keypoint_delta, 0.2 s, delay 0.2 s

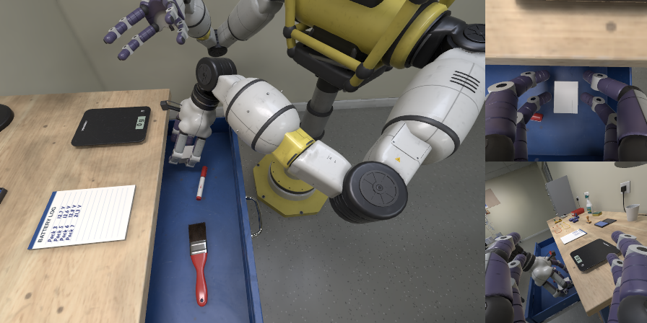R -294 331 718, -15 9 -99, -93 33 17, 202, tips 29 -117 235, 29 116 235, -29 116 235, -29 -116 235. L -210 644 533, -44 89 -6, -12 0 99, 74, tips 30 50 235, 29 -50 235, -29 -49 235, -29 49 235. Camera 692, 2 80 60, 100 -3 0

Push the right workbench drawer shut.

R500500500 L527428502499501504500501495t500500500i500500500m500500500r500500500
